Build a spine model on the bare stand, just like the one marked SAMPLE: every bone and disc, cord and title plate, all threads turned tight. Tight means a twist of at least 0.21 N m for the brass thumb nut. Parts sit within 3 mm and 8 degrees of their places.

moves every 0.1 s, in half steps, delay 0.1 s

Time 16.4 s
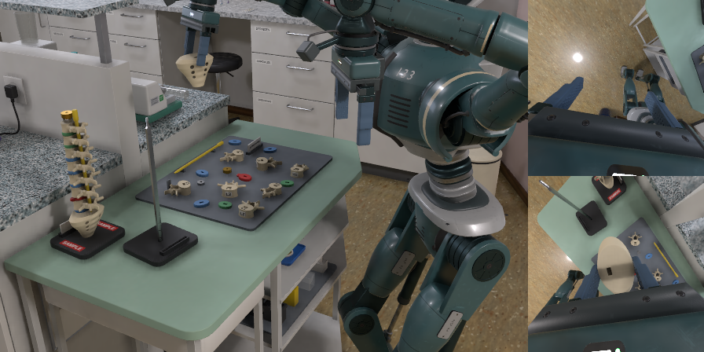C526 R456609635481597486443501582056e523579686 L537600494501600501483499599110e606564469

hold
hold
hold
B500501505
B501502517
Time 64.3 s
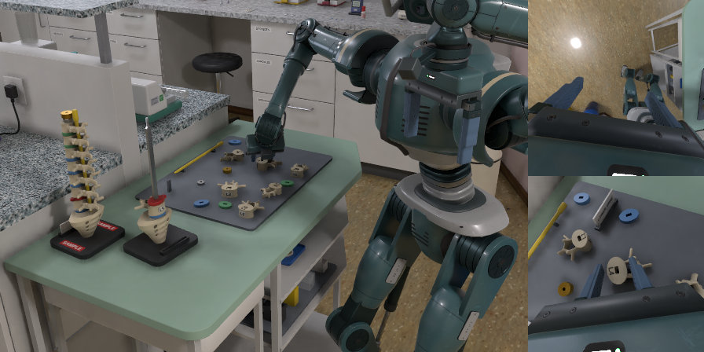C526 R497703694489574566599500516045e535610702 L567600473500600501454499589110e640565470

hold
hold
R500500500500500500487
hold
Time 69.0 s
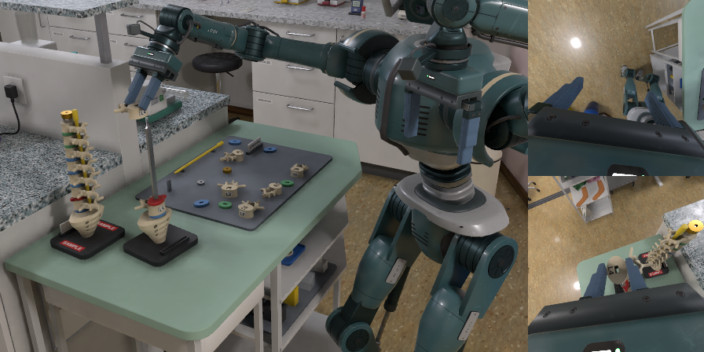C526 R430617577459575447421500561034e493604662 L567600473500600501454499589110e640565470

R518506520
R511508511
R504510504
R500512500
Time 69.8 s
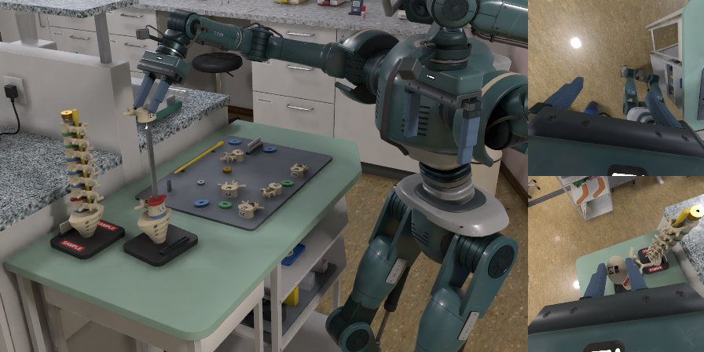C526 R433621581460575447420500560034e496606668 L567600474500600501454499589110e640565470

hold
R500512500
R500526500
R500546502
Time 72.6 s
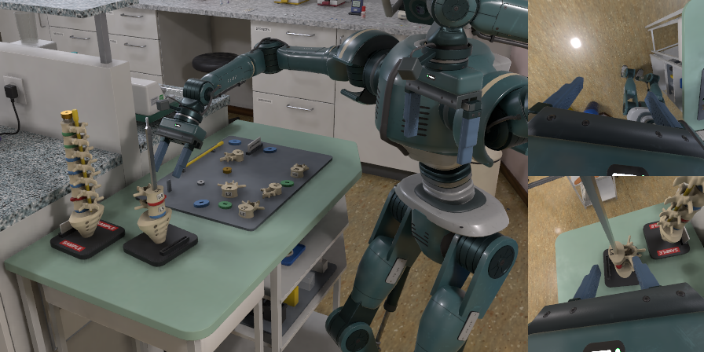C526 R442664592466575443414500552059e505617681 L567600473500600501454499589110e640565470

R558522589500446500500
R550538587498440500500
R535560581498440500500
R523576577500442500500
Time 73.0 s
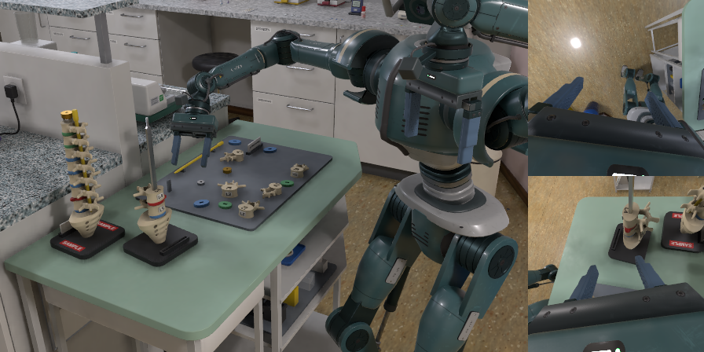C526 R453670611491575434401500514066e517615692 L567600474500600501454499589110e640565470

R514588572500444498500
R508592567500444500500
R505580557500452500500e460528461
R503564545500464500500e468526464
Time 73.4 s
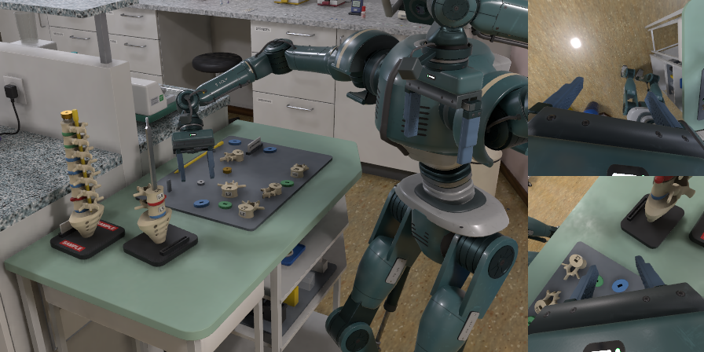C526 R456688626518574435404500473066e513620688 L567600474500600501454499589110e640565470

R500542530502476502500
R504528519502484500500
R501512510
hold
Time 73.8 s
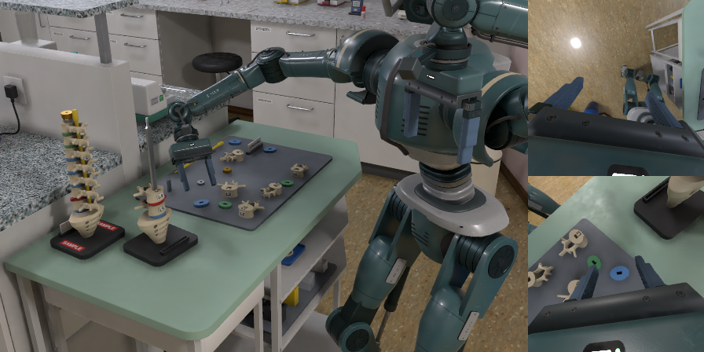C526 R456696632528574439409500458066e508624682 L567600474500600501454499589110e640565470

hold
hold
hold
R500512498500500500497
R500528498500502500492
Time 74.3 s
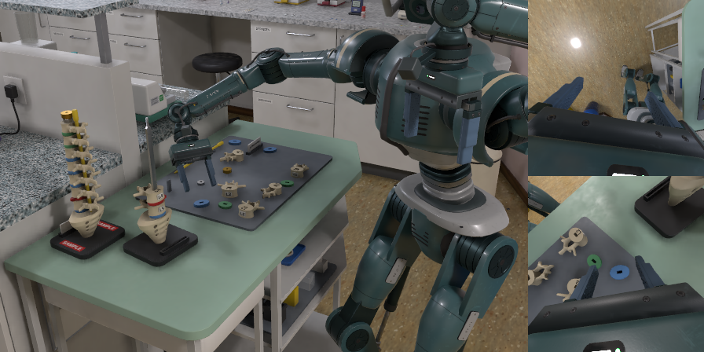C526 R456697632528574439409500458066e507625682 L567600473500600501454499589110e640565470

R502540498
R502542498
R502536498
R500526498500502502500
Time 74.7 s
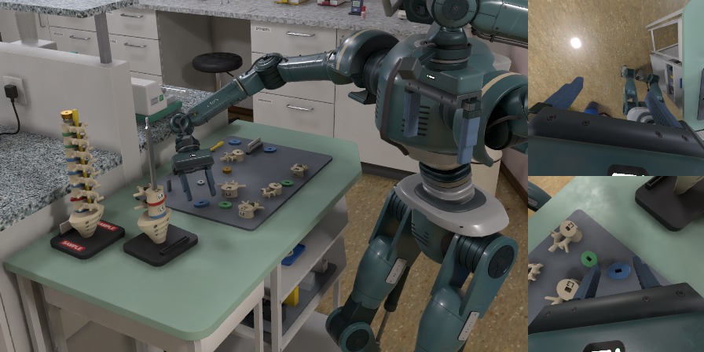C526 R457705632528574439409500459058e507628680 L567600474500600501454499589110e640565470

R500518500
R500512500500500500500
hold
hold
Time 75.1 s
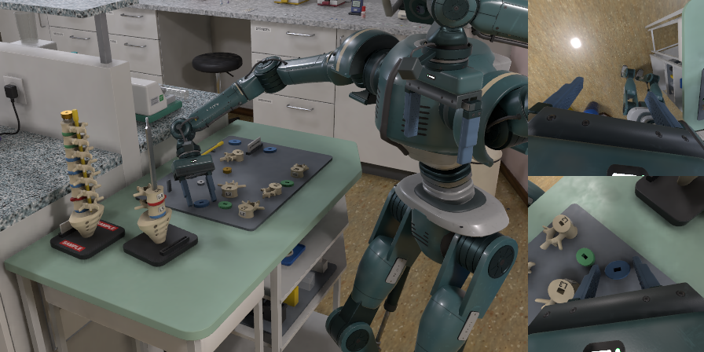C526 R457708631527574439409500459058e506630679 L567600474500600501454499589110e640565470

hold
R500500500500500500484
hold
hold
hold
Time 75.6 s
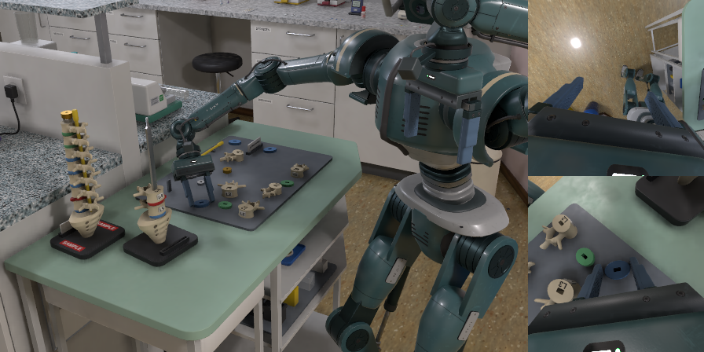C526 R457708632527574439409500459045e506630678 L567600473500600501454499589110e640565470

hold
hold
R500500500500500500497
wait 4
R500482500
R496464498500504500500
R483448494500514500500
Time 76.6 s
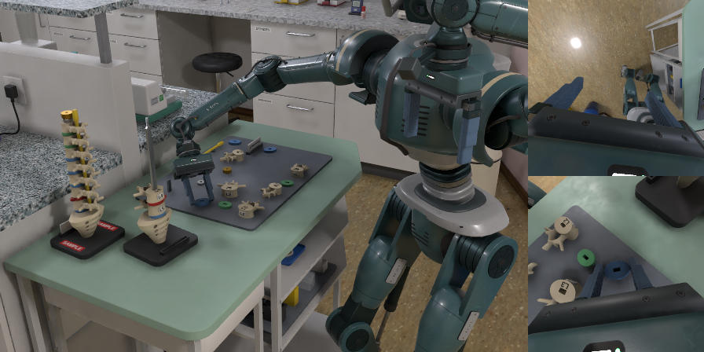C526 R457706631527574439409500459045e506630679 L567600474500600501454499589110e640565470

R467440486500526500500
R448436476500542500500
R433436468500554500500
R424436465500560500500
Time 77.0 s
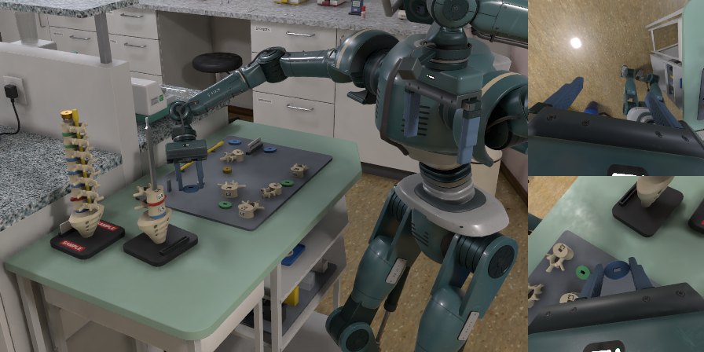C526 R448694627512575434402500482045e508624683 L567600474500600501454499589110e640565470

R421436467498562500500
R421436467498562500500
R423436467500562500500
R425436467500562500500e487478490
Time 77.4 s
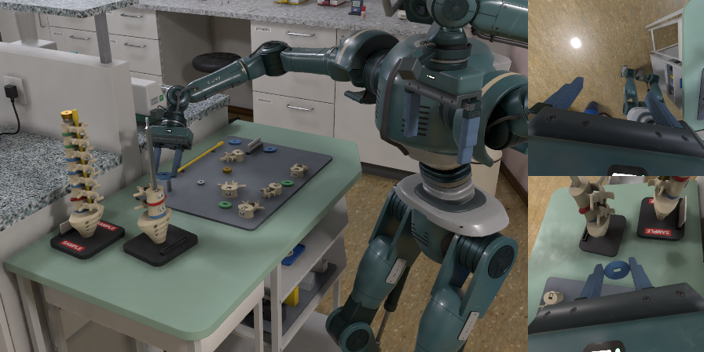C526 R431680620482574436404500527045e509620684 L567600474500600501454499589110e640565470

R425436467498564500500e482476484
R438434466498564500500e476476479
R453434468500562500500e478474479
R477432471500560500500
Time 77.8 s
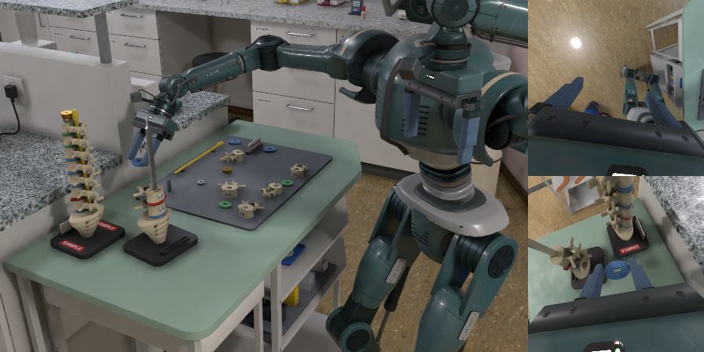C526 R417666613455575450426500567045e505615681 L567600474500600501454499589110e640565470

R497430475500560500500
R519426476500560500500
R535420476498562500500
R545418477498564500500
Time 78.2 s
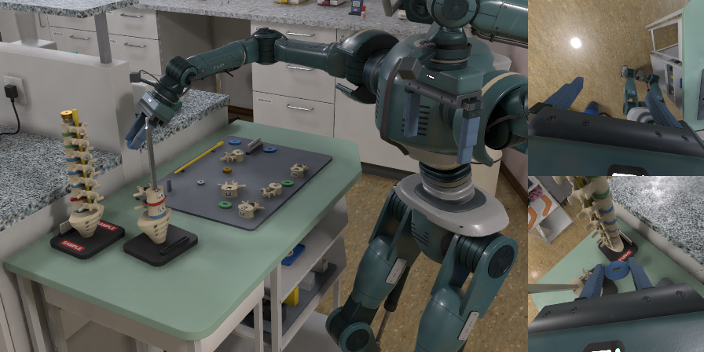C526 R418650607439574474460500592045e502610678 L567600474500600501454499589110e640565470

R551416476500566500500
R549420474500564500500e465462441
R546422471500564498500e461452423
R527436461500564498500
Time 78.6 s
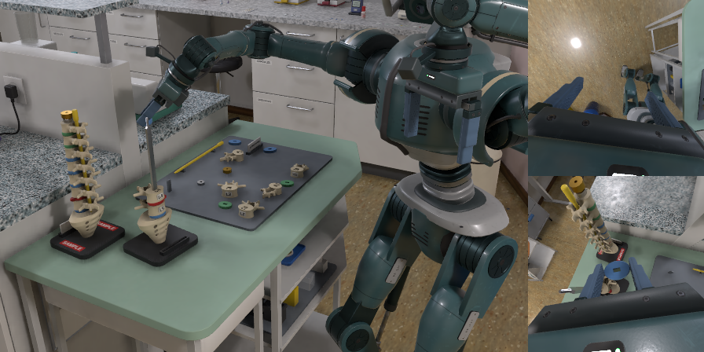C526 R428632601432574504506500600045e497604669 L567600474500600501454499589110e640565470

R508448449500564498500
R489466442500558498500
R477478441500548498500
R477488453500536500500
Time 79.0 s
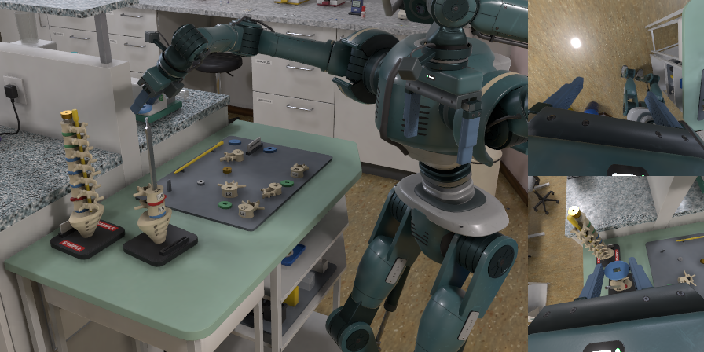C526 R429623591441574532548500587045e489596646 L567600473500600501454499589110e640565470

R483494470500522500500
R491500487500510500500
R496500496500504500500
hold
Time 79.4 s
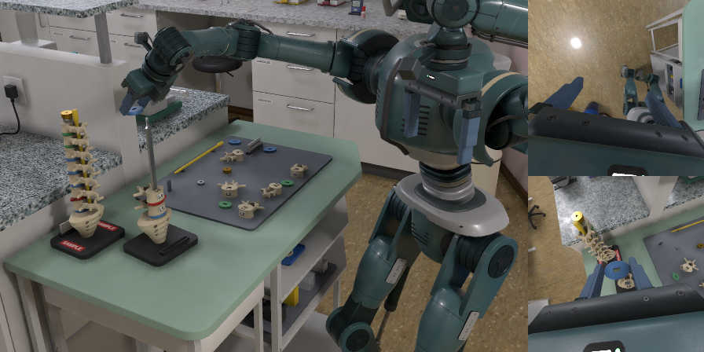C526 R426621585447574541561500579045e487594630 L567600473500600501454499589110e640565470

R500500500
hold
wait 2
R516502498e503490508
R531504496500498500500e504484515
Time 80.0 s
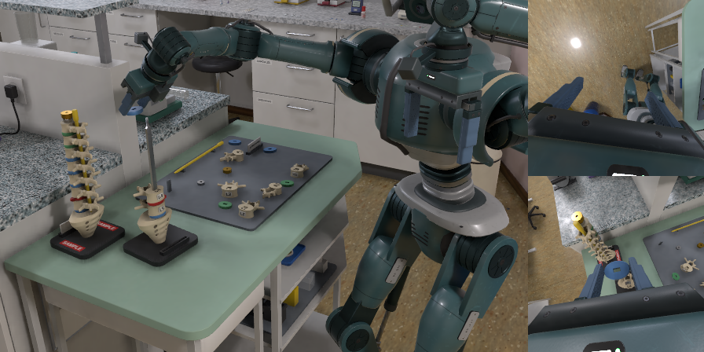C526 R426621585447574541561500579045e487594629 L567600474500600501454499589110e640565470

R533504496e504484515
R527506497e503488508
R516510498e502492504
R506514499e502494502
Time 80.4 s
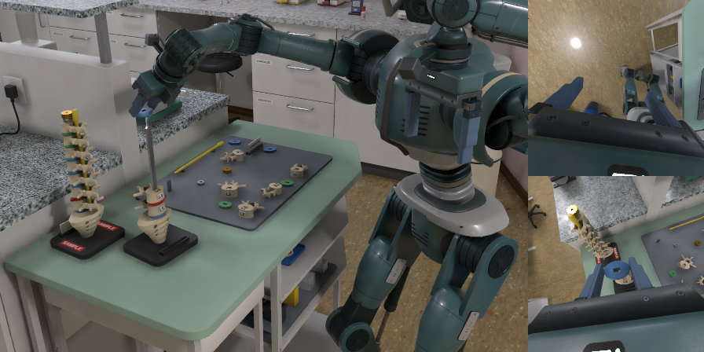C526 R432622584446574540560500580045e488591632 L567600474500600501454499589110e640565470

R500512500e502494502
R500510500e502494502
R500508500
hold
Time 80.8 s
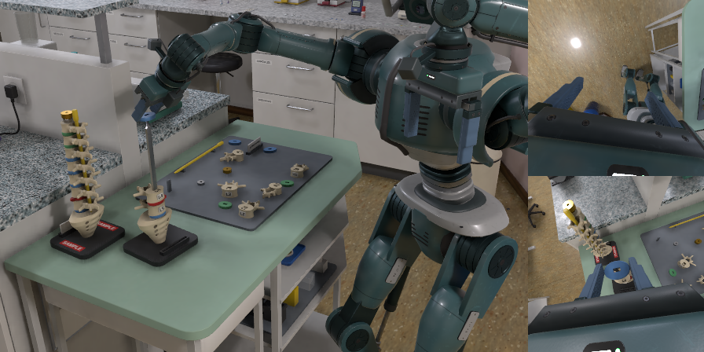C526 R433625584447574540560500580045e489590632 L567600474500600501454499589110e640565470

hold
hold
R500510500
R500522500
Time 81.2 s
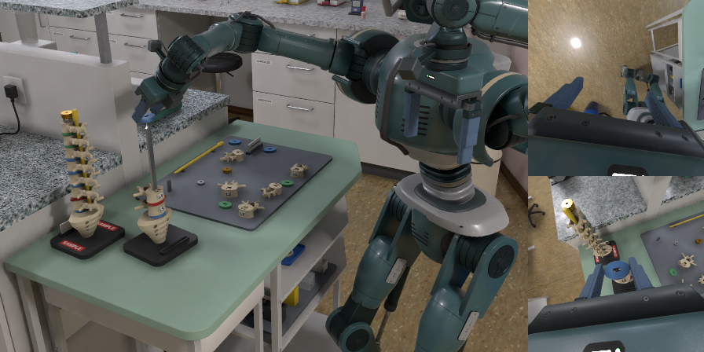C526 R433625584447574540560500580045e489590633 L567600474500600501454499589110e640565470

R500540500
R500554500
R500570500
R498582500
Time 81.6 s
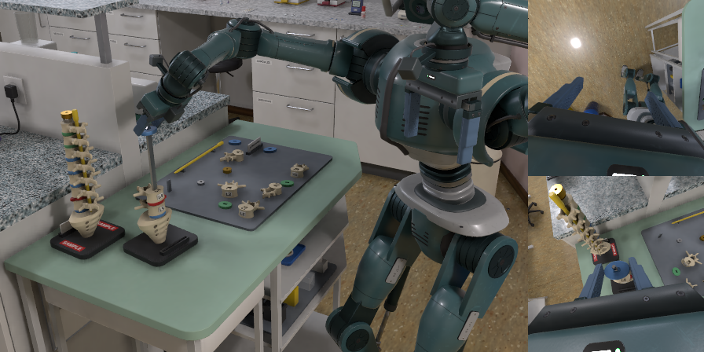C526 R433635584447574540560500580045e488593633 L567600473500600501454499589110e640565470

R498590500
R500594500
R500594500
R498588498
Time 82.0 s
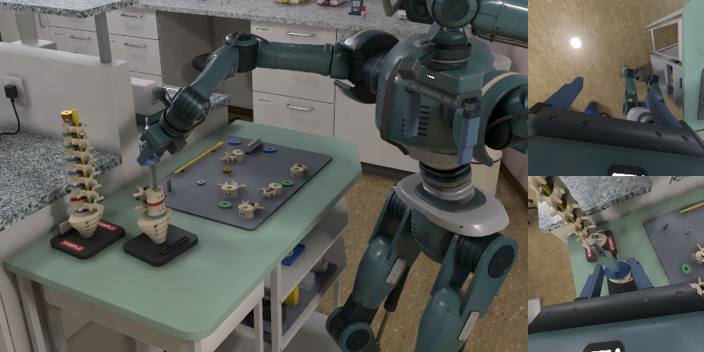C526 R433654584447574540560500580045e486602633 L567600473500600501454499589110e640565470

R500574500
R500554500
R500534500
R500518498
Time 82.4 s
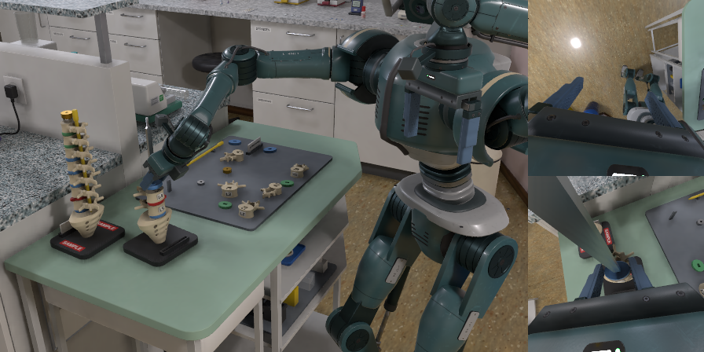C526 R433669584447574540560500580045e486609632 L567600473500600501454499589110e640565470

R498506498
hold
hold
R500504500500500500514
hold
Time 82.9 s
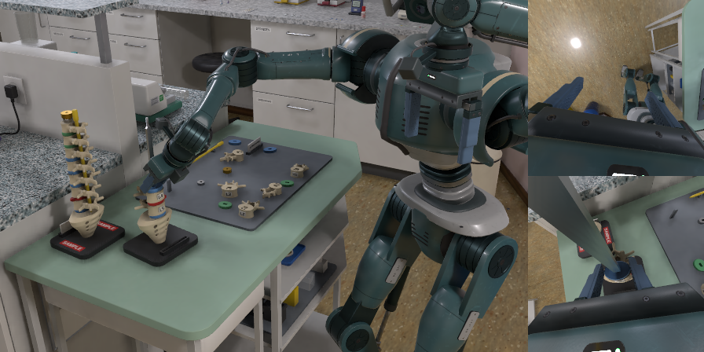C526 R433670584447574541561500580045e486611631 L568600474500600501454499589110e640565470

hold
hold
R502498498
R516488488e501486494 Le498500500
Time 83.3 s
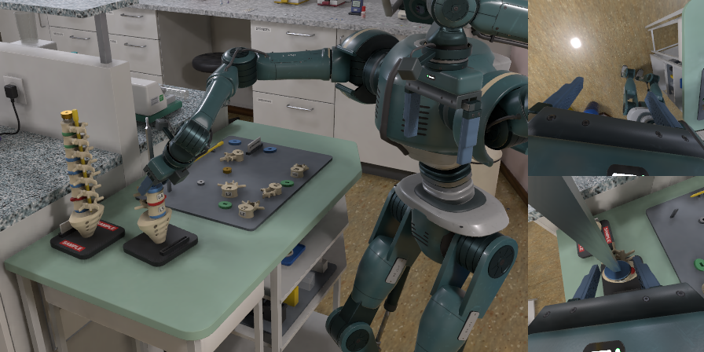C526 R433670584447574541561500580059e486611631 L567600473500600501454499589110e640565470

R533474476500500500504
R553460474498506498500
R569454482496516496505
R576462507496526496500e502468500
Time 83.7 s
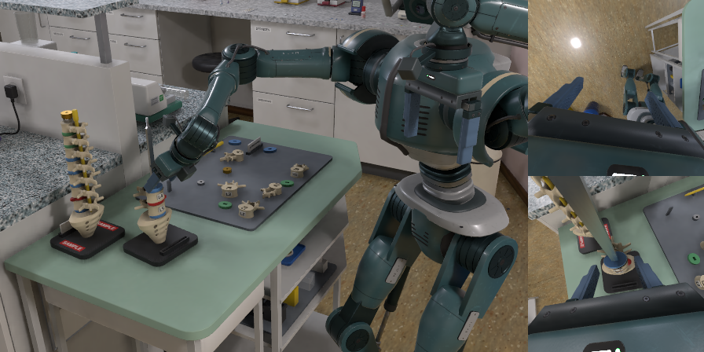C526 R440666580448575541562500579063e486608629 L567600473500600501454499589110e640565470

R574484537495534493500e504458519
R560516572493540493500e505462541
R547544596493542493500e505488561
R538558607493542493500e507512577
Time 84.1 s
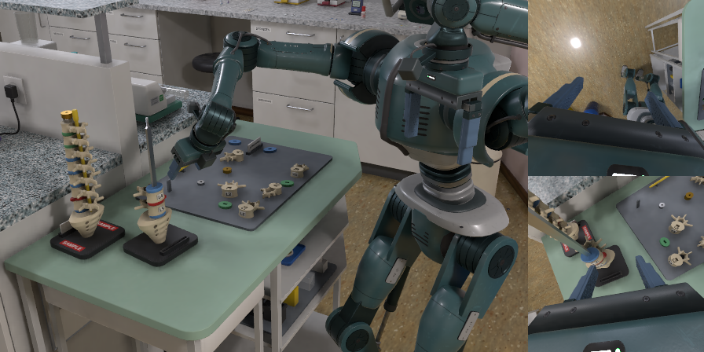C526 R454662587461578548578501563068e486600633 L567600473500600501454499589110e640565470

R537562609493540495500
R538560605493540495500
R536558603491540495500
R536558603490540497500
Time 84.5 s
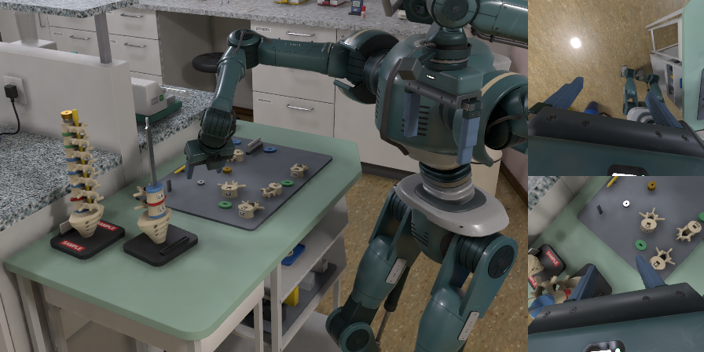C526 R462674610479582553593500537068e489605651 L567600473500600501454499589110e640565470

R536558603492538497500
R534558601492538497500
R533554597492536499500
R529546582492530499500
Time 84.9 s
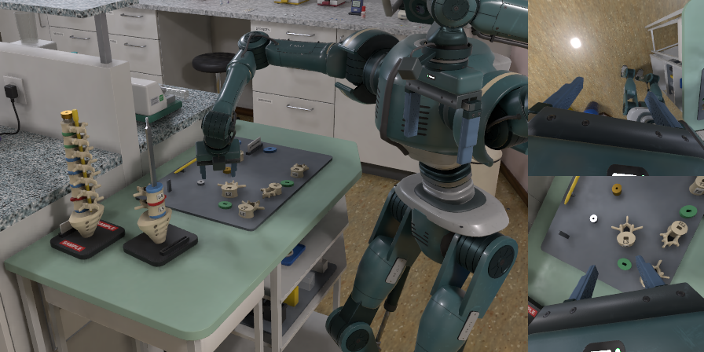C526 R470687632496586551600500509068e496610669 L567600474500600501454499589110e640565470

R522536565494524499500
R513524542496516502500
R509514525498510502500
R505506511
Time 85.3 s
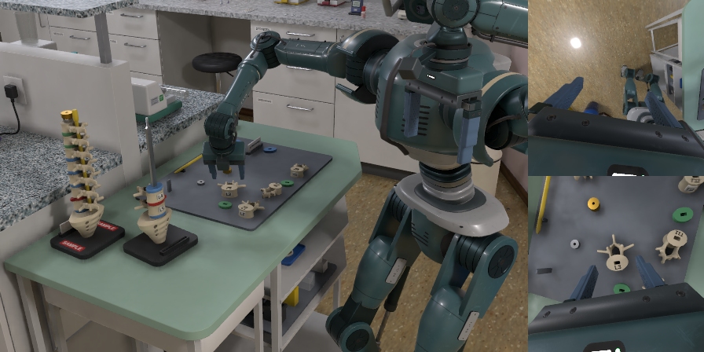C526 R474695646505588547600500490068e504613680 L567600474500600501454499589110e640565470

hold
hold
hold
hold
R498512500500502500497
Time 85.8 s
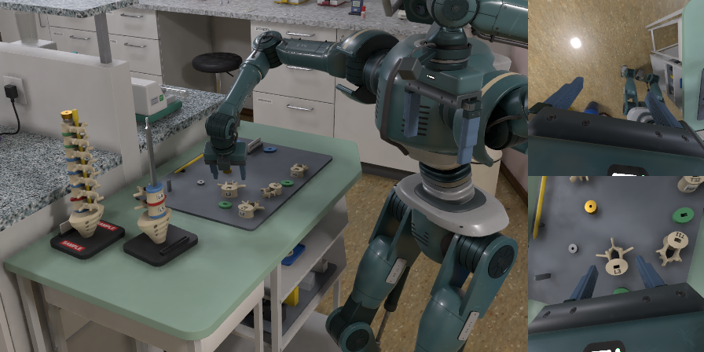C526 R475696648505588547599500488068e505613681 L567600473500600501454499589110e640565470

R498526502500502500492
R498536502500502498500
R498540502500502500500
R498534500500502500500
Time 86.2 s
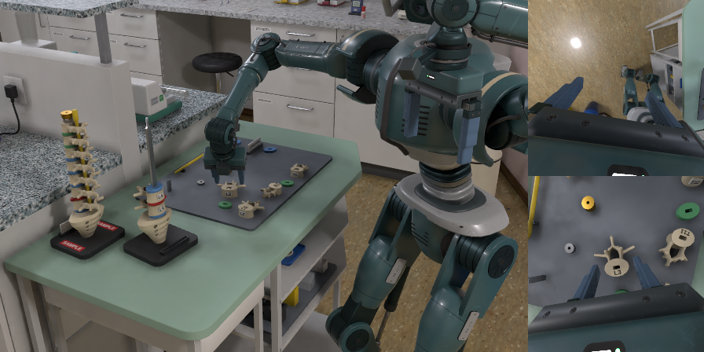C526 R475700648506588547599500487060e504614680 L567600474500600501454499589110e640565470

R498524500
R500516500
R500510500
R500506500
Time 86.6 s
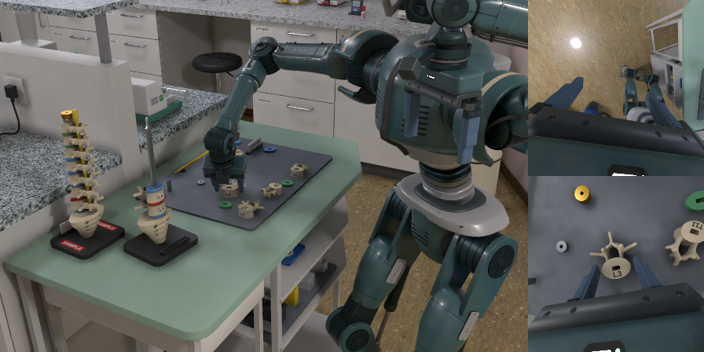C526 R474706648507588547599500486060e502616678 L567600473500600501454499589110e640565470

hold
hold
R500500500500500500485
hold
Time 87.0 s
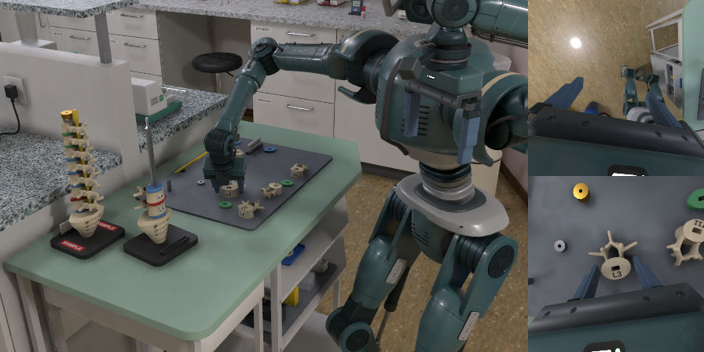C526 R474707648507588547599500486060e502617677 L567600473500600501454499589110e640565470

hold
hold
hold
hold
R500480498500500500497
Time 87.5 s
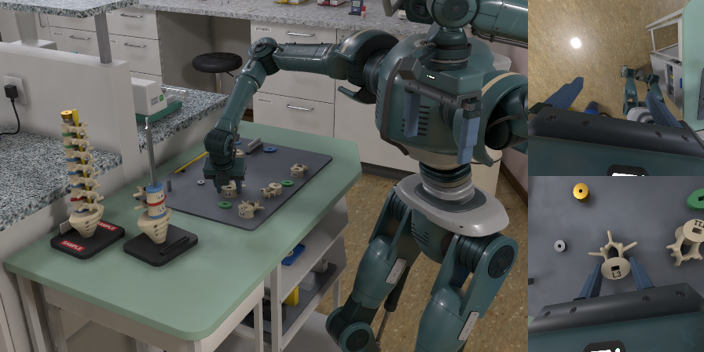C526 R474707648507588547599500486047e502617677 L567600474500600501454499589110e640565470

R496458498500498500500
R487436488500492500500
R475422477500484500500
R460408465500476500500e491470491
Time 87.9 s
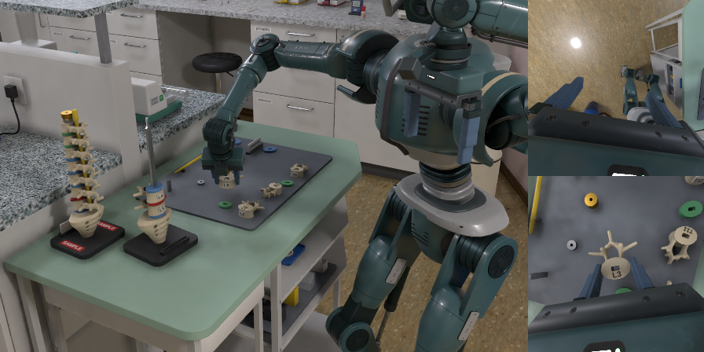C526 R473697646505588547600500490047e503614679 L567600474500600501454499589110e640565470

R449400456500470500500e484466480 Le500496500
R443396451500468500500e481464474
R443396451502466500500
R443396451502466500500
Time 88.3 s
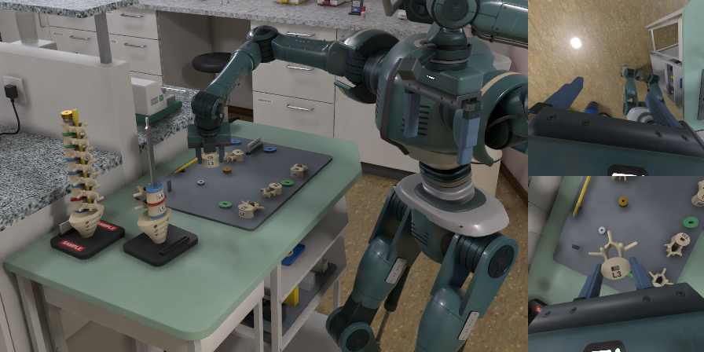C526 R462675637494588546599500512047e501608676 L567600473500600501454499589110e640565470

R443396451500466500500
R443396451500466500500
R442396449500466500500
R444402445500466500500
